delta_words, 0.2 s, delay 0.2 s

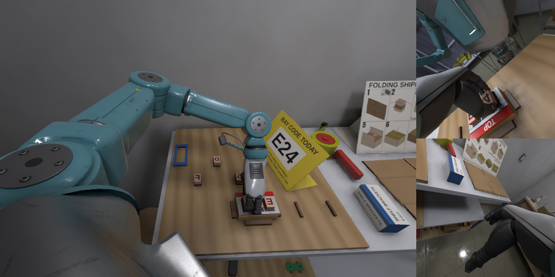R 534 469 -43, 0 100 0, 76 0 65, 96, tips 15 -12 123, 21 106 124, 4 106 125. L 113 471 270, 0 100 -1, -5 1 100, 28, tips 15 -24 124, 21 -67 125, 4 -68 125. Base. Head 49 41. Camera 553, 0 65 76, 100 0 0

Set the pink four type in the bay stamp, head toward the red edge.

R right 0 L down 10 tipaway 0 close 15t502476493i500515495m501507497 B500500500 E500500
